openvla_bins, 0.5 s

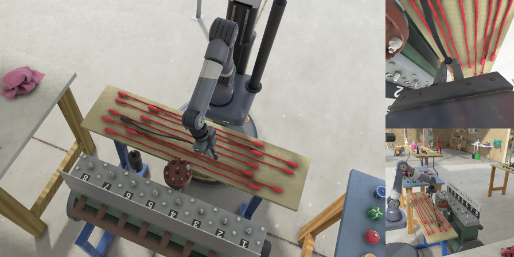R 80 102 1459, 35 61 71, 42 -78 46, 17. Base. Camera 1419, 4 -50 -87

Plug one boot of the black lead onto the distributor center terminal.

99 127 93 160 74 169 0 128 128 128
